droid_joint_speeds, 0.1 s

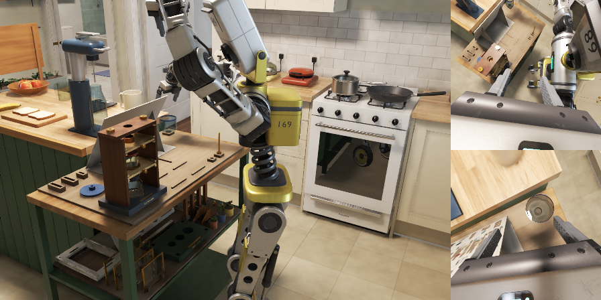R joints 103 84 -106 69 -99 66 29, 434 -672 217, 31 -28 -91, -67 -74 0, 109. L joints 139 39 -74 77 151 -107 -23, 284 120 656, -7 -57 -82, -99 13 0, 60. Torso joints 480. Base. Camera 130 1378 804, 0 -92 -38, -100 0 1

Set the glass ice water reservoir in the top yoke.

[-0.62, -0.31, -0.18, -0.87, 0.66, -0.63, -0.46, 0.01, 0.00, 0.00, 0.00, 0.00, 0.00, 0.00, 0.00, 0.46, 0.000, 0.000, 0.000, 0.00]
